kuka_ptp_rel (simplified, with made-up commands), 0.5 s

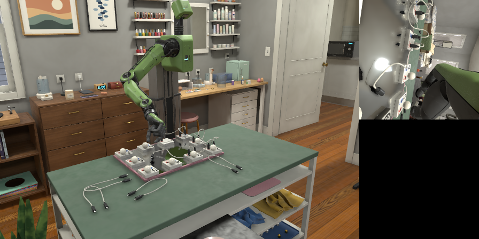R joints -9 60 73 -16 0, 475 -678 943, 28 -81 -51, 95 31 2, 12, tips 15 28 124, 15 66 125, 6 43 74, -10 40 66. Torso joints 776. Base. Camera 1384 -1509 1415, -64 71 -29, 75 66 -2

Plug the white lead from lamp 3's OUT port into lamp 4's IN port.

PTP_REL {A1 -0.05, A2 -3.02, A3 -1.23, A4 -0.44, A5 1.35}
GRIP(11.9)
